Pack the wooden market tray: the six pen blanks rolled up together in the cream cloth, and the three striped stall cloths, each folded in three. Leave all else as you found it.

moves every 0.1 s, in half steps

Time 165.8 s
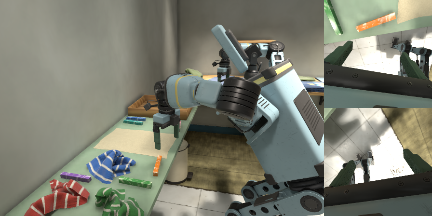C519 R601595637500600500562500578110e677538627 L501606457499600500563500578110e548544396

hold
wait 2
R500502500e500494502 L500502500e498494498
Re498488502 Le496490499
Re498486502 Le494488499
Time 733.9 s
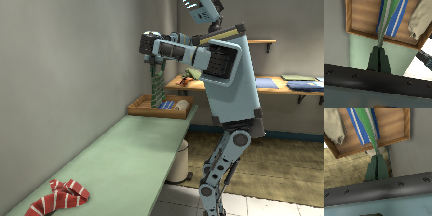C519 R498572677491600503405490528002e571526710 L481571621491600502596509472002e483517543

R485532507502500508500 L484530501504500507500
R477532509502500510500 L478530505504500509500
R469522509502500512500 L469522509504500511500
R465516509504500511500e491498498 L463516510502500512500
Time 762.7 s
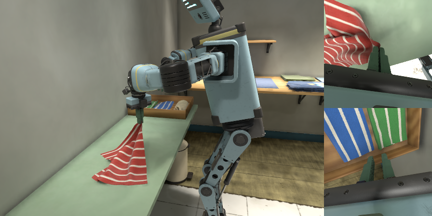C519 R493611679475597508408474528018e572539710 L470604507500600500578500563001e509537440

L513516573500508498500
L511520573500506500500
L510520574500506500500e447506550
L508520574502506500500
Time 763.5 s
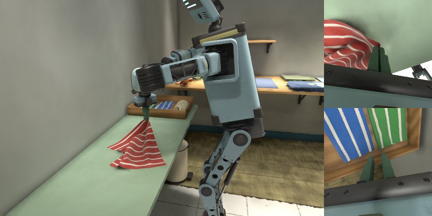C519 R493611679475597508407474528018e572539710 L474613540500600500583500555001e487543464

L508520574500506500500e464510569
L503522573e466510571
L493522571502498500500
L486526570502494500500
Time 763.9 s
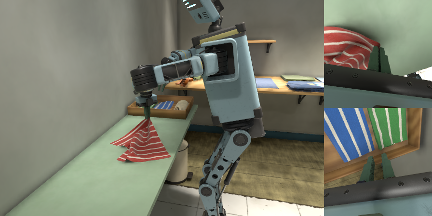C519 R493611679475597508407474528018e572540710 L474618556501600500584500555001e480546479

L480524572500492502500
L480526570500492502500
L480528570500494502500
L478526570500494500500
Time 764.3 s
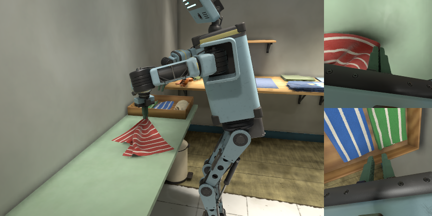C519 R493611679475597508408474528018e572539710 L469624572500600500580500559001e476551495

L478526570500492500500e495514573
L476524569502490502500e498512570
L471518567502488502500
L467514566500484502500
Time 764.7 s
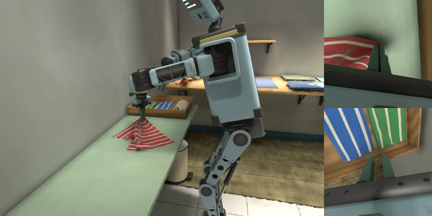C519 R493611679475597508408474528018e572539710 L463629587500600500575500566001e476554511

L465512567500482502500
L467512564500482500500
L472508551500486500500
L480506533500492502500
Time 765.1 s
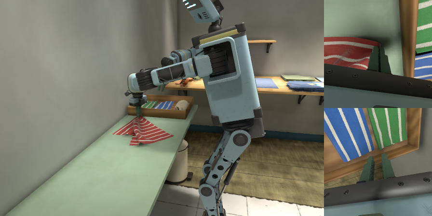C519 R493611679475597508408474528018e572539710 L457631599501600499567500575001e479557527

L489502515
hold
L500500500
L500500500500498500500
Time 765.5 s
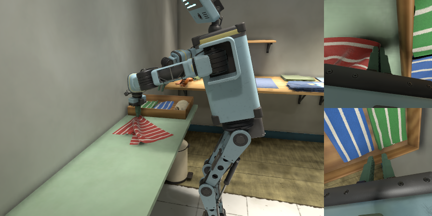C519 R493611679475597508408474528018e572539710 L456631601500600500566500575001e480557530

hold
hold
L502500500500500500540
L500500500500500500540
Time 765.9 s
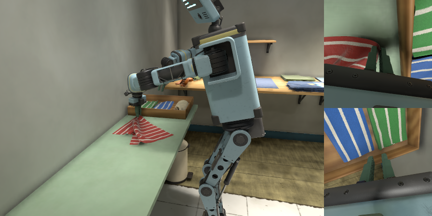C519 R493611679475597508408474528018e572539710 L456631601500600500566500575015e480558530

L500500500500500500536
hold
hold
hold
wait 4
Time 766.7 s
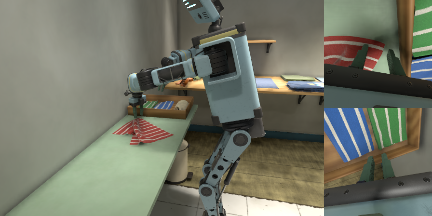C519 R493611679475597508408474528018e572539710 L456631601500600500566500575044e480558530

R500490492496500491526 L500484498500502500500
R502478481494502481500 L499466496500504500500
R502468469492502473500 L499448494500506500500e489466486
R504464460491504469500 L499440488500508500500
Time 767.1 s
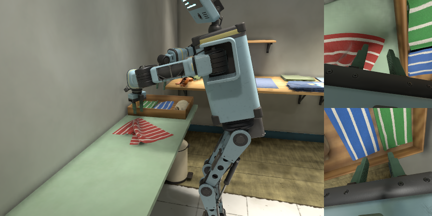C519 R493606674491600503405490530044e566538709 L456623600499600500568500573044e478554528

R501466447493508477500 L499448474500514500500
R494476434495510485500 L497464458500520498500
R492484422498510492500e446488475 L494474442500526498500
R488486417500512498500 L492480434500530500500
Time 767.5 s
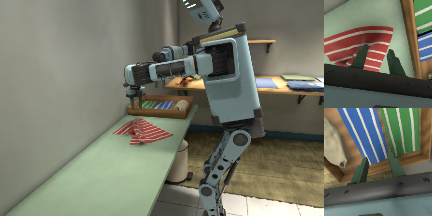C519 R492601659500600500407500537044e555535704 L455615589500600500580500560044e475548518

R488488413500512500500 L494484432500530500500
R490492412500512500500 L496484431500528498500
R486500415500514500500 L494484432500528498500
R482508416498516500500e441502455 L494484432500530500500e501480436
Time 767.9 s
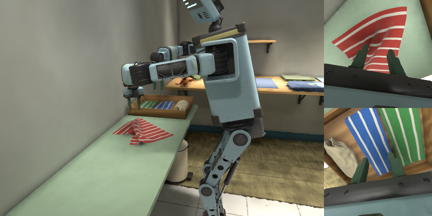C519 R488600640500600500412500547044e542535696 L454611574500600500591500541044e475546502

R480516416498518500500e441504451 L494486434500530500500
R480518416500518500500 L495486436500530500500
R481518418500516500500 L497496439498530498500
R479518419498516500500 L499504445498530500500
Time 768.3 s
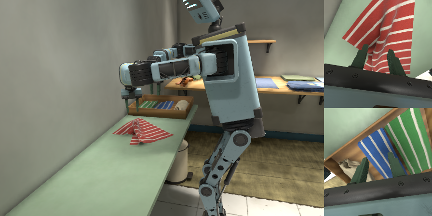C519 R484603621500600500419500558044e529537685 L453609560500600500598500519044e476543489

R480520416498518500500 L501510449500530500500
R480520416500518500500e453512432 L502512451500528498500
R481520418500516500500e459510431 L500512451500528498500
R479526421500514500500e465516430 L500512451500530500500
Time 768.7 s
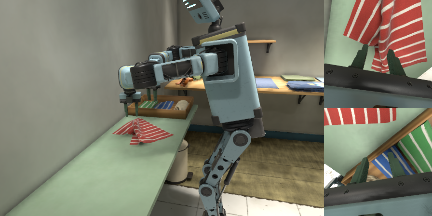C519 R479608603501600500427500569044e519540670 L453612549500600500600500496044e479543479

R476536427498512500500e469524431 L500512453500530500500
R475546432498510500500 L502514453500528500500
R474550434500510500500 L502514451500528500500
R474548436500508502500 L500510453500528500500
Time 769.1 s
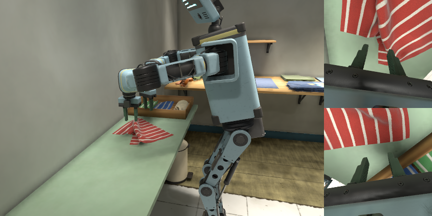C519 R473618588501600500433500574044e513547654 L453615538500600500596500474044e483544470

R479540449500506502500 L502510463500522500500
R487528466498504500500 L501508475500516500500
R493514485498502500500 L499504488
hold
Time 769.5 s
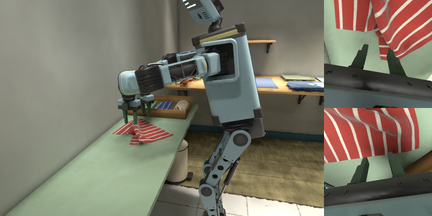C519 R471624581501600500435501576044e511551644 L453616534500600500593500464044e486544466

hold
hold
L516500501500506500500
L535500501500514500500
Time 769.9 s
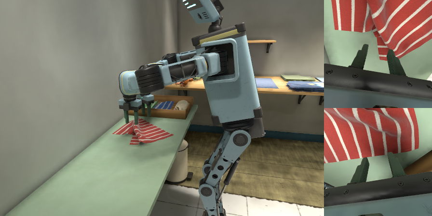C519 R471624582500600500435500576044e511551644 L456616534500600500592500461044e486544465

L551502499500520500500e508494488
L559504500500522500500
L564504501500524500500
L567506500500526498500
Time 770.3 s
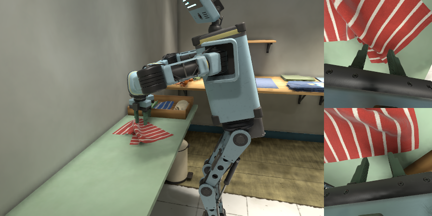C519 R471624582500600500435500576044e512551644 L469617534500600500584501445044e488543462

L566510502500526498500
L563514507500526500500
L560520512500528500500
L559526516500528500500
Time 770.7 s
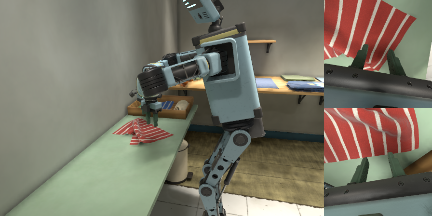C519 R471623582500600500435500576044e512551644 L483621536500600500571500429044e489546461

L557530517500528500500e491514516
L554530515500526500500e490514519
L543538511500520498500
L530544508500514498500
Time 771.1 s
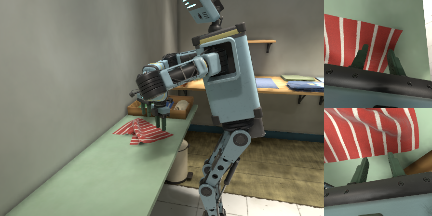C519 R471624582500600500435500576044e512551644 L494629539500600500557500418044e487550465

L516540507
L507532503
L502518502
L500504500
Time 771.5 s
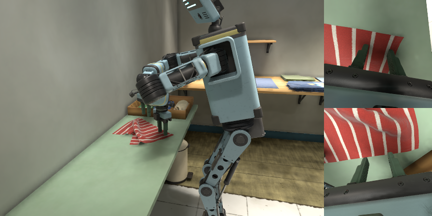C519 R471623582500600500435500576044e512551645 L495634539500600500556500417044e487554467

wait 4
L500502500
hold
L500504500
hold
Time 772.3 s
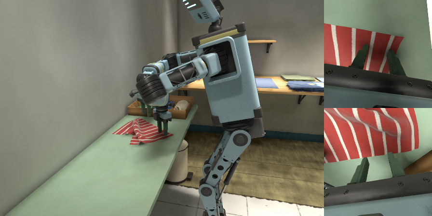C519 R471623582500600500435500576044e512551645 L495635539500600500556500417044e487554467

hold
hold
L505500503500498500500
L512500508502496500500
L519502512502492500500
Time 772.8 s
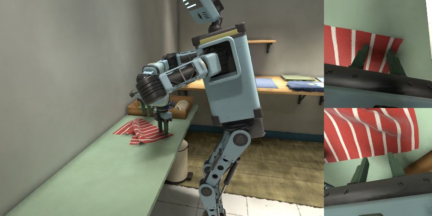C519 R471623582500600500435500576044e512551645 L496635540500600500557500418044e487555468

L527502519500488500500
L531502522500486500500
L531502522500484502500
L531502522500486502500
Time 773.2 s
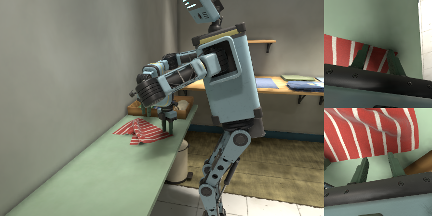C519 R471623582500600500435500576044e512551645 L503635544500600501565501424044e486559472

L531502522500486500500
L530502524500486500500
L528502527500486500500
L528502527500486500500
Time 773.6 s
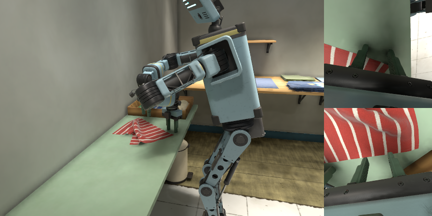C519 R471623582500600500435500576044e512551644 L509636550500600501573501432044e485564479

L528502527500486500500
L528504527500486500500
L526504527500486500500
L527504529500486500500
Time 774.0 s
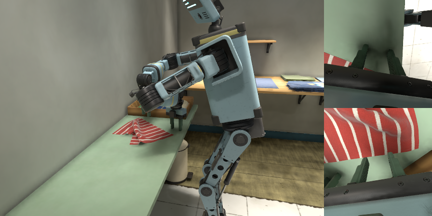C519 R471623582500600500435500576044e512551644 L515636555499600500580501440044e484569486

L527502533502484500500
R500500500 L526502535502484500500
L523502532500486500500
L520500526500488500500
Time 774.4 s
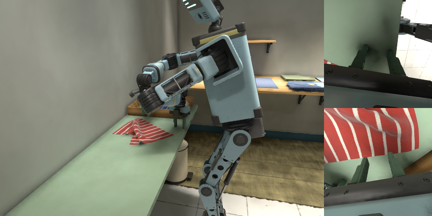C519 R471624581500600500435500576044e512551644 L521636563500600500586500450044e485574495

L515502521502490500500
L509502512502494500500
hold
hold
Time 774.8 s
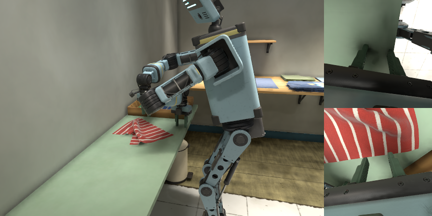C519 R471623581500600500435500576044e512551644 L523636565500600500589500454044e485576498

L497488497500502500500
L490476490500506500500
L477470478500510500500
L467474468500516500500
